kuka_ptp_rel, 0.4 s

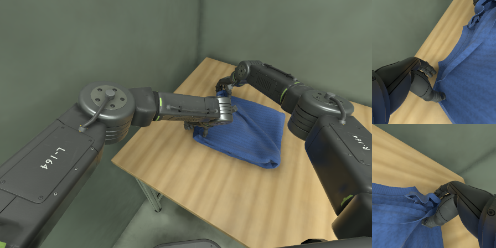R joints 72 26 -84 39 91 -43 -16, 705 -236 28, -5 -2 -100, 91 41 -6, 57, tips 13 5 104, 17 73 105, 3 76 105, -11 76 102, -23 74 92. L joints 84 -12 -115 65 64 -81 121, 527 -98 27, -6 -4 -100, -82 -57 7, 50, tips 12 -8 105, 17 -70 106, 3 -70 106, -11 -71 102, -23 -72 92. Torso joints 712. Base. Head -6 52. Camera 130 -9 576, 62 -6 -79, -10 -99 0

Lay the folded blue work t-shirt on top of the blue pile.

R: PTP_REL {A1 -0.63, A2 -1.80, A3 0.99, A4 -3.52, A5 0.91, A6 0.17, A7 -2.65}
R: GRIP(39.0)
R: SET_thumb({thumb_x 0.5, thumb_y 9.4, thumb_z -0.1})
R: SET_index({index_x 0.0, index_y -4.6, index_z 0.1})
R: SET_middle({middle_x 0.0, middle_y -2.7, middle_z 0.1})
R: SET_ring({ring_x 0.1, ring_y -5.7, ring_z 0.0})
R: SET_little({little_x 0.1, little_y -2.1, little_z -0.1})
L: PTP_REL {A1 -0.60, A2 -0.52, A3 -0.58, A4 -0.71, A5 -0.72, A6 -0.01, A7 0.31}
L: GRIP(50.1)
